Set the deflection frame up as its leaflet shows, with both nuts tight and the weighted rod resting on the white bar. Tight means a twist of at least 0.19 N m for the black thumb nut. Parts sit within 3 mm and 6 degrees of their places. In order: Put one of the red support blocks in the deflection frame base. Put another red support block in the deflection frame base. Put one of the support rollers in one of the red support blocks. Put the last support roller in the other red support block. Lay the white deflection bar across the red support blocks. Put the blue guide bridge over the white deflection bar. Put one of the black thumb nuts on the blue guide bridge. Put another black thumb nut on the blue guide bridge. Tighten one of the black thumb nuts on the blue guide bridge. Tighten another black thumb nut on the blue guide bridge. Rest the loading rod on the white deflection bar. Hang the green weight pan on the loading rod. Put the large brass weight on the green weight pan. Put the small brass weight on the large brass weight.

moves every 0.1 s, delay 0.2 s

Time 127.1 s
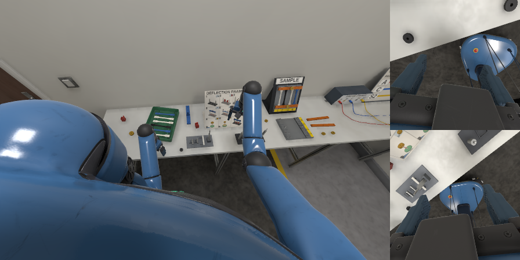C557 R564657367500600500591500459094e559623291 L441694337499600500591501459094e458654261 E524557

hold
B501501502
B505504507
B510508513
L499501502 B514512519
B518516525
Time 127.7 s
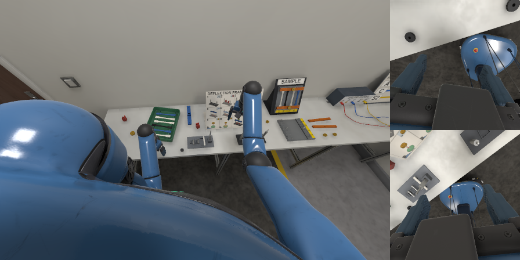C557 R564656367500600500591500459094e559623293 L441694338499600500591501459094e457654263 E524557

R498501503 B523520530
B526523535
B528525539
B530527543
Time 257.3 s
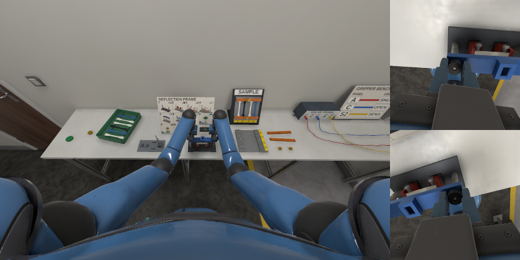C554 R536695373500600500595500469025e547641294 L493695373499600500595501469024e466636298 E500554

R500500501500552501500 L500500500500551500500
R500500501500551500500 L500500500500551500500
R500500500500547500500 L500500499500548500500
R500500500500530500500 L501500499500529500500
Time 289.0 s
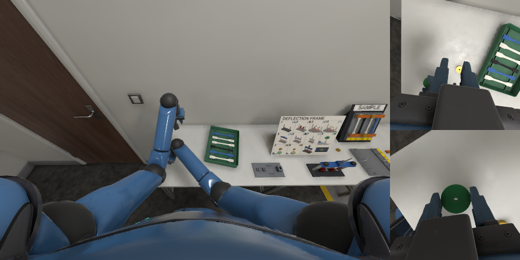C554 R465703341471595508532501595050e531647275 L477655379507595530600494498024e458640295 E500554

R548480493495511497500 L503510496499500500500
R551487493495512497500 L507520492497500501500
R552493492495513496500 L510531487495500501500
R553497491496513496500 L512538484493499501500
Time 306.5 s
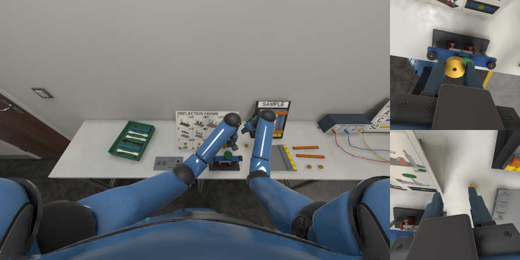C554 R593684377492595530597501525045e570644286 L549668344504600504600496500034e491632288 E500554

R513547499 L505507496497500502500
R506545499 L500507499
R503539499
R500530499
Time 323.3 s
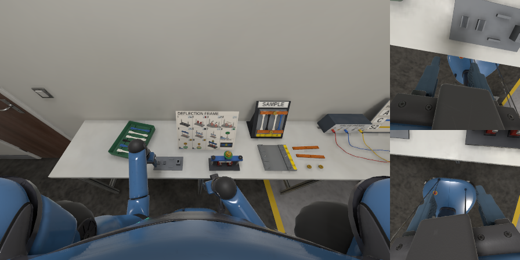C554 R523680295491595530597501526070e576649219 L434695326500600500600500499050e446655249 E500554

hold
hold
hold
hold
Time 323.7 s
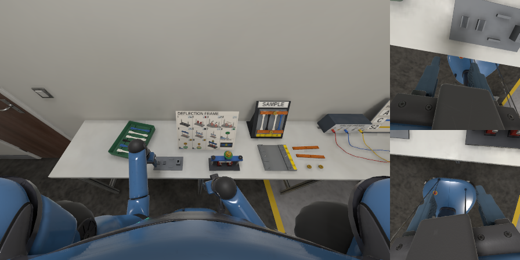C554 R523680295491595530597501526070e576649219 L434695326500600500600500499050e446655249 E500554

done
